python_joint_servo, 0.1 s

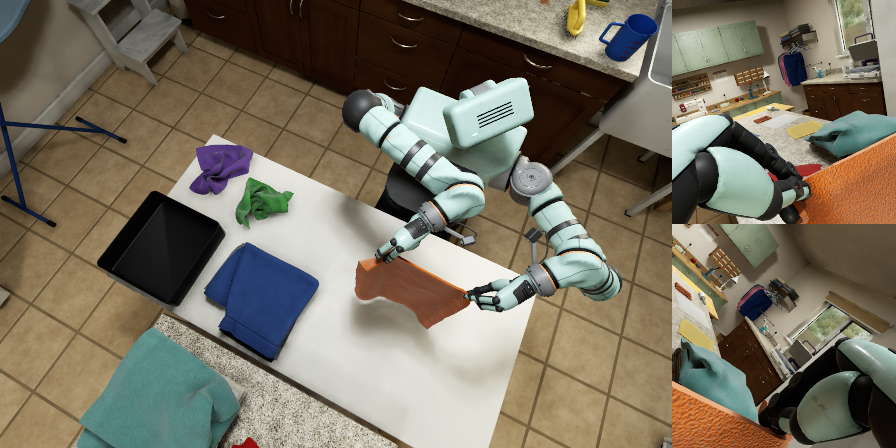R joints 155 36 -97 84 120 -130 143, 550 -30 1247, 46 -29 -84, 72 -43 55, 0, tips 10 40 103, 17 34 102, 2 45 108. L joints 90 69 -18 102 113 -89 80, 540 158 1244, 18 -62 -77, -93 15 -34, 0, tips 18 -38 104, 18 -44 106, 5 -26 98. Torso joints 159. Base. Camera 806 -24 2014, -34 -16 -93, -46 89 1
right.servo_j([2.698, 0.628, -1.697, 1.473, 2.102, -2.262, 2.501])
right.gripper.move(0.000)
right.move_thumb(0.010, 0.040, 0.103)
right.move_index(0.017, 0.034, 0.102)
right.move_middle(0.002, 0.045, 0.108)
left.servo_j([1.577, 1.200, -0.315, 1.784, 1.977, -1.557, 1.396])
left.gripper.move(0.000)
left.move_thumb(0.018, -0.038, 0.104)
left.move_index(0.018, -0.044, 0.106)
left.move_middle(0.005, -0.026, 0.098)
torso.move(0.159)
base.move(0.000, 0.000, 0.000)

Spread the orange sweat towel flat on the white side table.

right.move_thumb(0.018, 0.072, 0.081)
right.move_index(0.014, 0.016, 0.090)
right.move_middle(0.005, 0.026, 0.096)
left.servo_j([1.576, 1.200, -0.315, 1.784, 1.976, -1.556, 1.396])
left.move_thumb(0.019, -0.071, 0.081)
left.move_index(0.015, -0.017, 0.090)
